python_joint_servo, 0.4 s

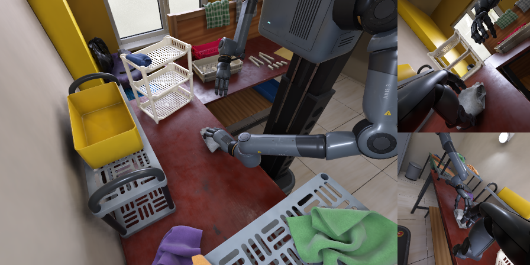R joints -60 64 -22 123 -22 13 33, 186 -223 132, 16 20 -97, 63 74 25, 52, tips 17 13 124, 27 81 125, 6 81 125, -16 81 121. L joints 7 35 -54 93 116 -25 -98, 353 -29 39, 13 -53 -84, -19 81 -55, 63, tips 17 -7 124, 27 -86 125, 6 -86 124, -16 -86 121. Torso joints 800. Base. Camera 666 444 743, -29 -59 -75, -88 47 -3
right.servo_j([-1.051, 1.121, -0.389, 2.154, -0.392, 0.231, 0.569])
right.gripper.move(0.052)
right.move_thumb(0.017, 0.013, 0.124)
right.move_index(0.027, 0.081, 0.125)
right.move_middle(0.006, 0.081, 0.125)
right.move_ring(-0.016, 0.081, 0.121)
left.servo_j([0.128, 0.620, -0.945, 1.616, 2.032, -0.442, -1.713])
left.gripper.move(0.063)
left.move_thumb(0.017, -0.007, 0.124)
left.move_index(0.027, -0.086, 0.125)
left.move_middle(0.006, -0.086, 0.124)
left.move_ring(-0.016, -0.086, 0.121)
torso.move(0.800)
base.move(0.000, 0.000, 0.000)

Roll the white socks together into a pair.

right.move_thumb(0.016, 0.012, 0.124)
right.move_index(0.026, 0.081, 0.125)
right.move_middle(0.006, 0.081, 0.124)
right.move_ring(-0.016, 0.081, 0.122)
left.servo_j([0.126, 0.614, -0.942, 1.608, 2.032, -0.447, -1.720])
left.gripper.move(0.055)
left.move_thumb(0.017, -0.010, 0.124)
left.move_index(0.027, -0.082, 0.125)
left.move_middle(0.006, -0.081, 0.124)
left.move_ring(-0.016, -0.081, 0.121)
